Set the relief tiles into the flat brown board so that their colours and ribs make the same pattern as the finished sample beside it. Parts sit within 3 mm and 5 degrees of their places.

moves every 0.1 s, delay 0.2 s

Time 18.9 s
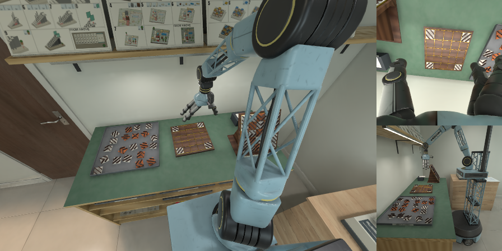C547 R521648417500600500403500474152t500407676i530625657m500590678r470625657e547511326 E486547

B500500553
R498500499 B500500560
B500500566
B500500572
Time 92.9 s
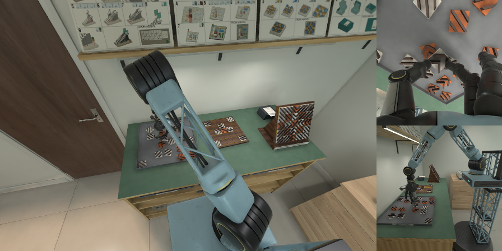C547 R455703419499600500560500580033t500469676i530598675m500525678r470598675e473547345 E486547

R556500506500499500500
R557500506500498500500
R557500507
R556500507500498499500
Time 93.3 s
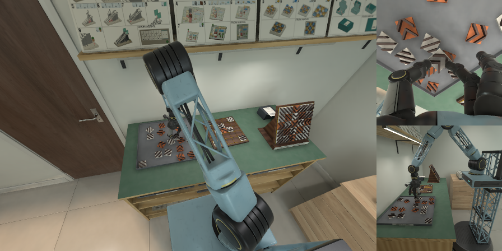C547 R478703422500600500559500581033t500469676i530594676m500525678r470594676e485542350 E486547

R556499506
R556499506500498500500
R557500507
R557501507500498500500
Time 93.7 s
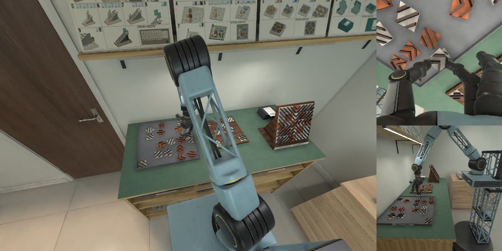C547 R501703425500600500557500582033t500469676i530594676m500525678r470594676e498540356 E486547

R556500506e529500511
R556499506500499499500
R556499506500499499500
R556500507500498500500
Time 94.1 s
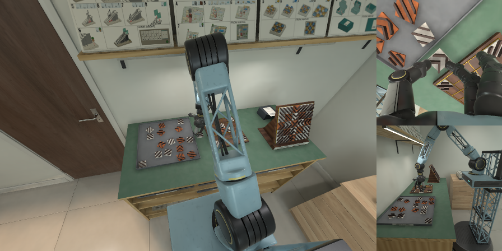C547 R523704428500600500555500584033t500469676i530594676m500525678r470594676e512539361 E486547

R556500507500498500500
R557500507500498500500
R556501506
R556502506500499500500
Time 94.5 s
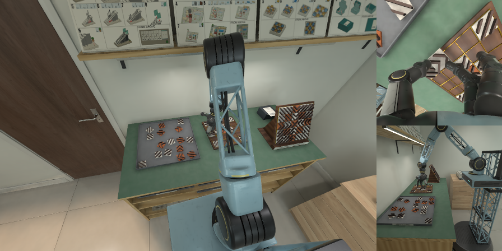C547 R546704431500600500552500585033t500469676i530594676m500525678r470594676e525539365 E486547

R551502506500499499500
R544502505500499499500
R534504504501499500500
R526506502501499500500
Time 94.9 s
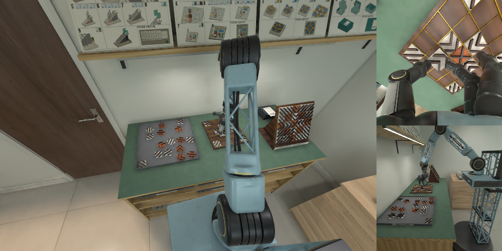C547 R568704434500600500551500586033t500469676i530594676m500525678r470594676e539542369 E486547

R517507502
R508506502
R503506500
R502505499
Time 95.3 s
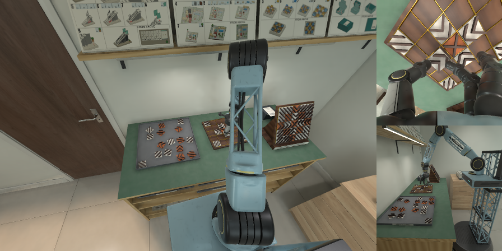C547 R577707435500600500550500587033t500469676i530594676m500525678r470594676e546544371 E486547

R501504499
R500503500
hold
hold
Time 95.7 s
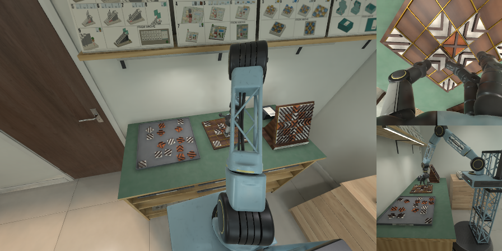C547 R578709435500600500550500587033t500469676i530594676m500525678r470594676e547546372 E486547

hold
R500504501500499500500
R500508501501499501500
R501511501
R501509501
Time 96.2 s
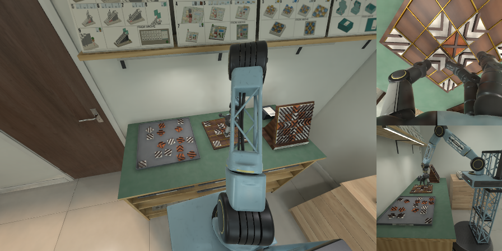C547 R578710435500600501549500587033t500469676i530594676m500525678r470594676e548547373 E486547

R500508500
R499507500
R500505500
hold
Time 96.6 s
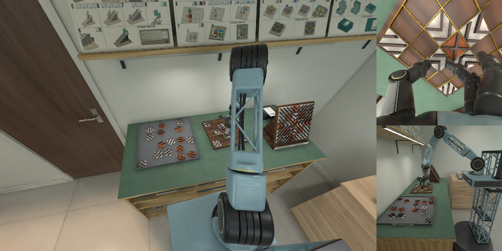C547 R578714435499600501549499587033t500469676i530594676m500525678r470594676e550549374 E486547

hold
R500501500t500507498i500503499m500489496r500503499
Rt500504499i500512494m500496498r500512494
R500500500t500499500i500522488m500504500r500522488
Rt500498500i500521487m500506500r500521487
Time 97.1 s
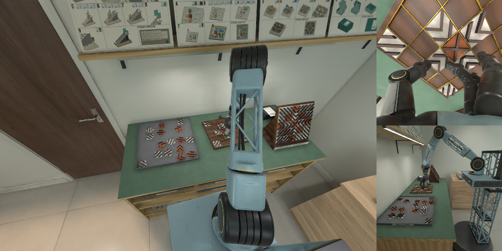C547 R578715435499600501549499587033t500469676i530595676m500524678r470595676e550550375 E486547

Ri500516489m500507500r500516489
R500499500t500498500i500511491m500504500r500511491
R500493500t500498500
R499487499
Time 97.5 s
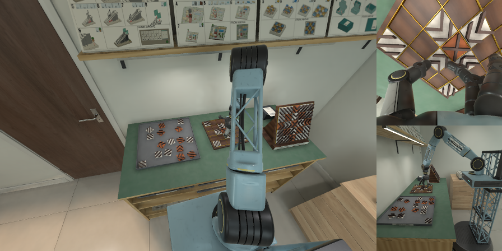C547 R578715435499600501549499587038t500468676i530618663m500529678r470618663e550550375 E486547

R495480497
R489478494500499500500
R479481490t500501500
R469488485499498500500
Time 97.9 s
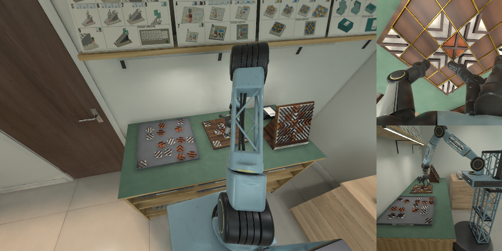C547 R578710435499600501549499587041t500466676i530624657m500531678r470624657e549546372 E486547

R459495480499498500500
R453498477499497500500
R451500475
R450500475499497500500
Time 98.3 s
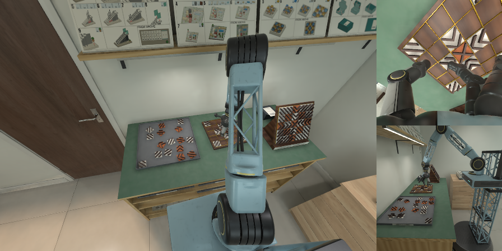C547 R566705429499600501547499588041t500467676i530625657m500531678r470625657e542540367 E486547

R450500476499497500500
R450500476500497500500
R450500475500498500500
R451500475499498500500
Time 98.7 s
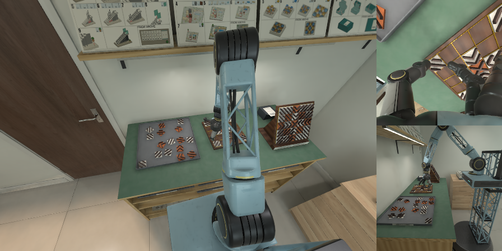C547 R546705419499600501544500590041t500467676i530625657m500531678r470625657e531535361 E486547

R450500476499497500500e468494485
R450500476e468495485
R450500475500497500500e469495484
R451500475499497500500e470496484
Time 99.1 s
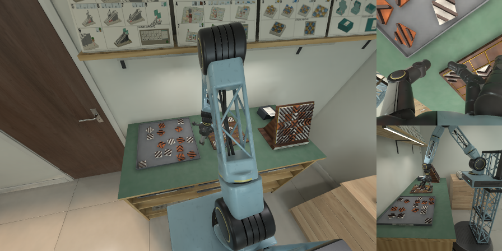C547 R526704409500600501541499591041t500467676i530625657m500531678r470625657e519532355 E486547

R451504475499497500500e470500486
R451508476e471502489
R455509478500498500500e473504490
R461507481500497500500e476504491
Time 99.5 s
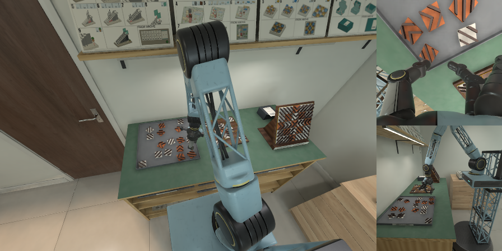C547 R506705399500600500537500593041t500467676i530625657m500531678r470625657e506530349 E486547

R470507485e481504494
R477508489e485505498
R486509493499499501500e491506502
R492508496e495505503
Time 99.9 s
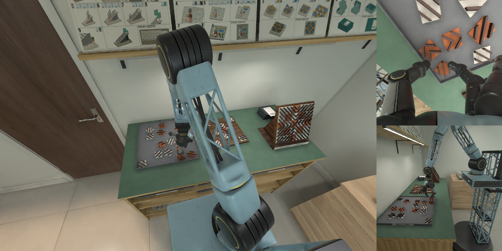C547 R490708391501600501534499594041t500467676i530625657m500531678r470625657e496532345 E486547

R497505498e499503503
Re500501502
hold
R500500500
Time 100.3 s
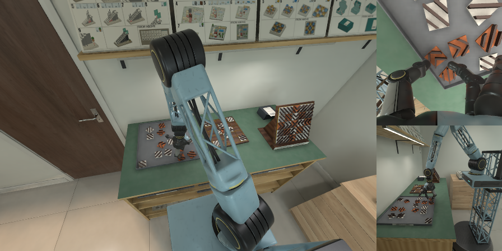C547 R486711388500600500533500594041t500467676i530625657m500531678r470625657e492534345 E486547

hold
hold
R501506500
R501511500
R501514500
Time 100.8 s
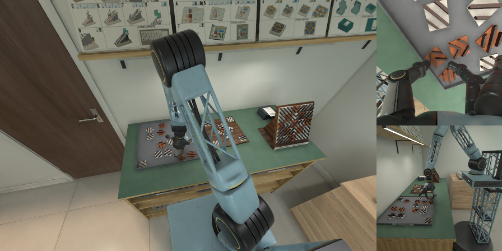C547 R485712388500600500533500594041t500467676i530625657m500531678r470625657e492534346 E486547

R501512500
R501508499
R500504500501500500500
hold
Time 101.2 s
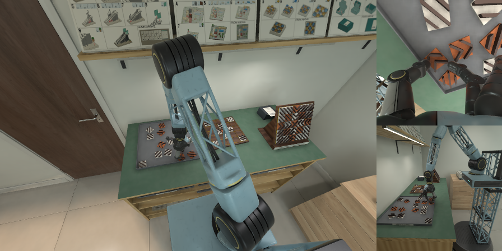C547 R486717388500600500534501594041t500467676i530625657m500531678r470625657e492537350 E486547

R500501500
hold
Rt500499500
Rt500501500m500498500
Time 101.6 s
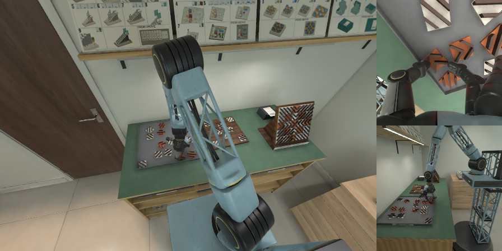C547 R486717388500600500533500594040t500467676i530625657m500531678r470625657e492538350 E486547

Rt500505500m500495500
hold
Rm500495500
Rt500505500m500495500
Rt500500499m500495500
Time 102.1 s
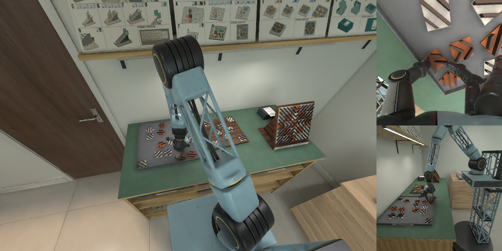C547 R486717388500600500534500594035t500470676i530625657m500528678r470625657e492538350 E486547

Rt500500499m500494500
Rt500502499m500497499
Rt500506499i500497502m500494498r500497502
Rt500509498i500493506m500490496r500493506
R500500499t500510498i500493506m500487496r500493506
R500494500i500492506m500487496r500492506
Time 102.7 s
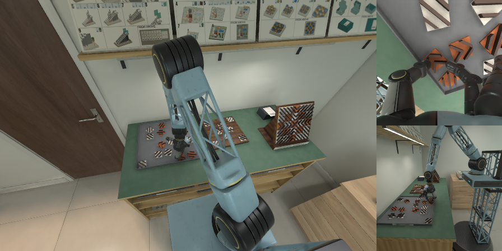C547 R486717388500600501533499594033t500470676i530623658m500526678r470623658e492538350 E486547

R501486500i500492506r500492506
R504479504500498500500i500492506r500492506
R509477509500496500500i500492505r500492505
R517478518500492500500i500492505r500492505
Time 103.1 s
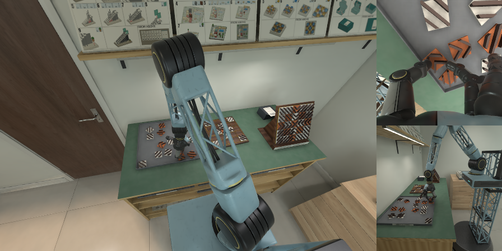C547 R486714388500600500533500594033t500470676i530613666m500526678r470613666e492536348 E486547

R524481526500488499500i500492505r500492505
R532486534499485499500i500492505r500492505
R536492540499482500500i500492504r500492504
R539497542500481500500
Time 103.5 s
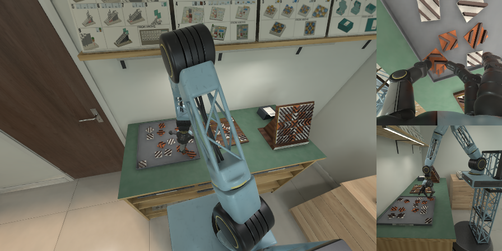C547 R493705396500600501520499598033t500470676i530604672m500526678r470604672e498531346 E486547

R540499542500481500500
R539499542500482500500i500497501r500497501
R538499543501482500500
R540500542501481500500
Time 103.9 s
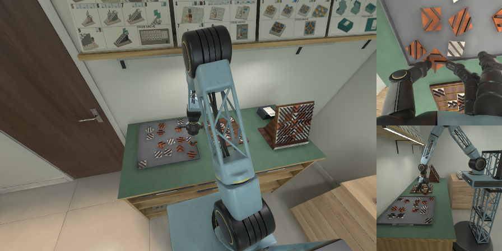C547 R509704414500600500494500600033t500470676i530597675m500526678r470597675e511533355 E486547

R539500541501481500500
R539499542501481500500
R539500542500481500500
R539499543500482500500
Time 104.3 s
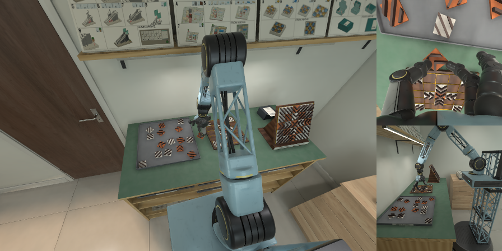C547 R524704431500600500467500595033t500470676i530595676m500526678r470595676e524538364 E486547

R539500542501482500500
R538500542501481500500
R539500542501481500500
R538500542501481500500
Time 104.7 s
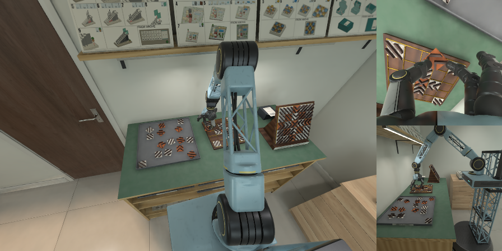C547 R540704448500600500443500582033t500470676i530595676m500526678r470595676e538545372 E486547

R538500541501482500500
R535500538501483500500
R531502533501485500500
R524504526501489500500
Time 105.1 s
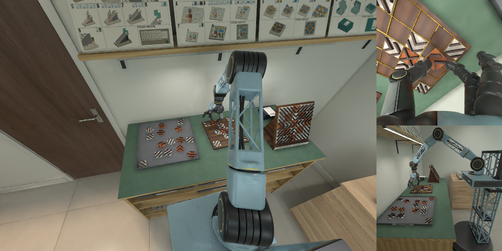C547 R555704465500600500424500565033t500470676i530595676m500526678r470595676e551555379 E486547

R517506519500492500500
R510507512500495500500
R506507507501497500500
R503506503
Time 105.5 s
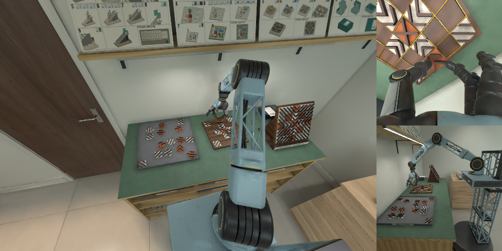C547 R564706476500600499415500552033t500470676i530595676m500526678r470595676e559564383 E486547

R501504501
R500504500
R500503500
hold
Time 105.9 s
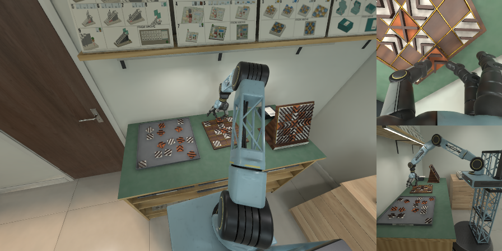C547 R565708477500600500414499551033t500470676i530595676m500526678r470595676e560567385 E486547

R500500500500499500500
hold
hold
R499504500499500499500
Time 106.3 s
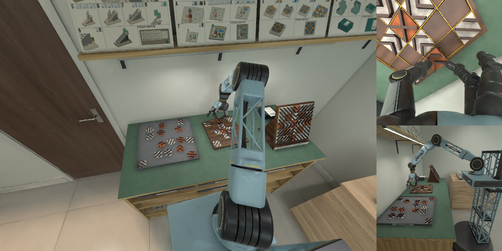C547 R566709477500600500413499550033t500470676i530595676m500526678r470595676e560568385 E486547

R498508500499499499500
R498511500499499500500
R500510500
R500509499
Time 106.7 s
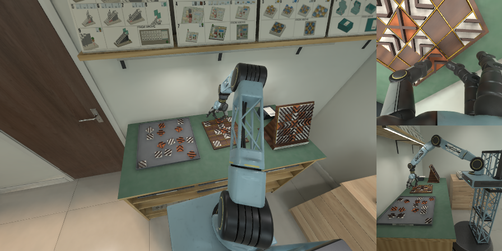C547 R565711477500600499413501549033t500470676i530595676m500526678r470595676e560569386 E486547

R499507500
R499504500
R500502500
hold
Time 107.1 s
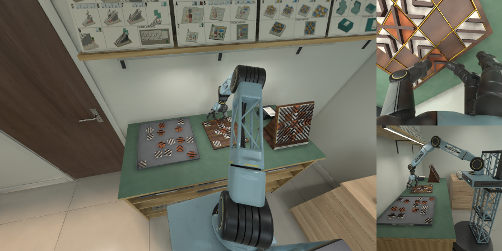C547 R565715477500600499413500549033t500470676i530595676m500526678r470595676e560572387 E486547

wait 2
R500500499t500506498i500508496m500491497r500508496
Rt500501499i500520489m500499499r500520489
R500499500t500497500i500522487m500504500r500522487
R500499500i500519487m500505500r500519487
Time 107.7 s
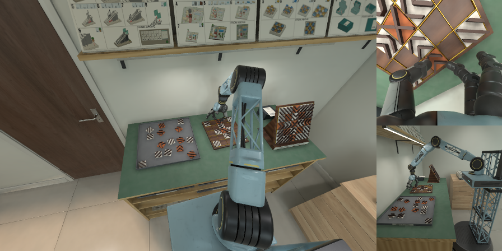C547 R565715477500600499413500549033t500470676i530596675m500526678r470596675e560572387 E486547

R500498500t500496500i500513490m500505500r500513490
R500493500t500498500i500508493r500508493
R499487500m500501500
R495480497
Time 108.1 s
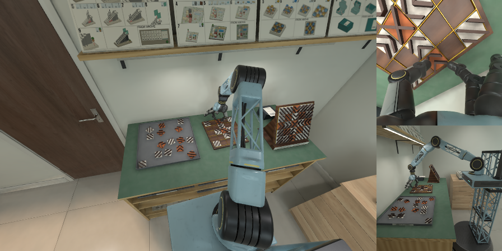C547 R565715477500600499413500549039t500468676i530621660m500530678r470621660e560572387 E486547

R489478494499501500500i500504496r500504496
R480479489499503500500i500505496r500505496
R470485485500505500500
R460492480500506500500
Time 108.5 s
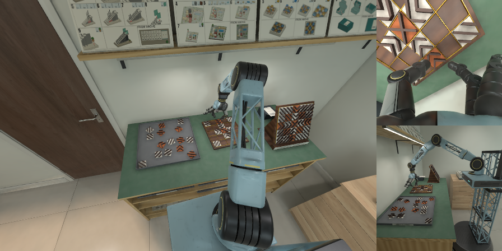C547 R563708476500600499413500550041t500467676i530620661m500531678r470620661e559567385 E486547

R454497476500507500500i500501499r500501499
R452500474500507500500
R452500474500507500500
R452499475499507500500
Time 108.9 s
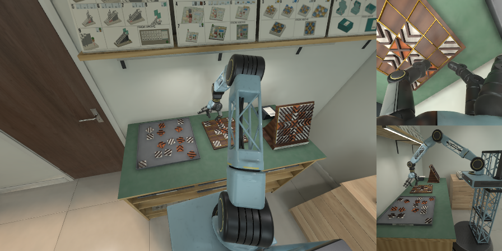C547 R548704468500600499418500557041t500467676i530625657m500531678r470625657e550558381 E486547

R451500475499507500500
R451500475500507500500
R452500474500507500500
R452499474500507500500
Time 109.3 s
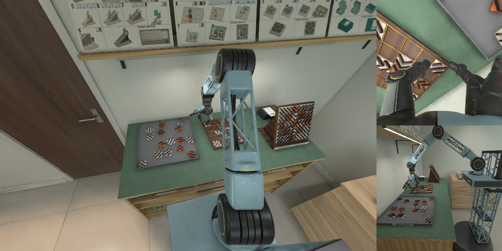C547 R529704457500600499424500565041t500467676i530625657m500531678r470625657e538551376 E486547

R452500474499507500500
R451500475499507500500
R451500475500507500500
R452500475500507500500e464494485
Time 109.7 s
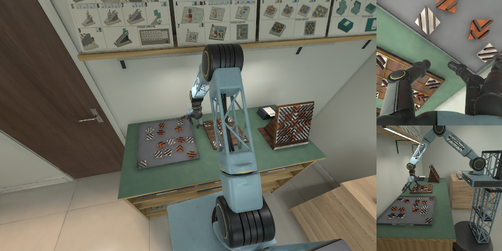C547 R509704447500600499431500572041t500467676i530625657m500531678r470625657e525547372 E486547

R452500474500507500500e464495485
R451499475500507500500
R451499474500507500500
R452500474500507500500
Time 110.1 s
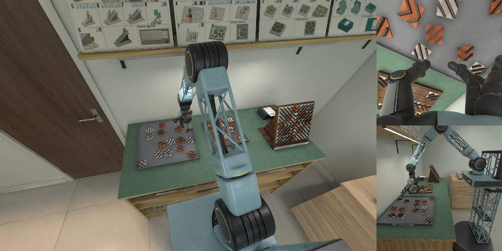C547 R490703436500600500439500579041t500467676i530625657m500531678r470625657e511544366 E486547

R452501475500507500500
R452506475500507500500
R452511475500507500500
R456511477500507500500
